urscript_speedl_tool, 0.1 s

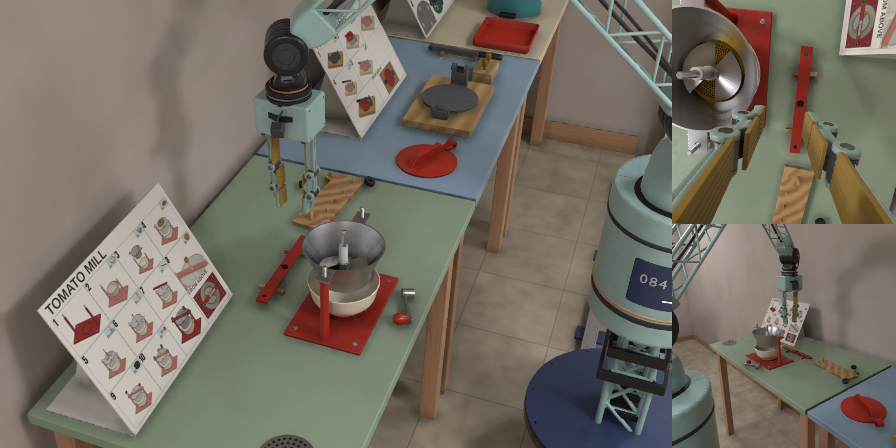R -85 1044 1531, 2 100 -1, -91 2 41, 50. Base. Camera 1270, 0 59 81, 100 0 0

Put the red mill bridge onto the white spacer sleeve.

speedl(in_tool([-0.028, 0.085, 0.200, -0.02, 0.00, -0.08]), a=5)
rq_move(182)
set_base([0.000, 0.000, 0.00])
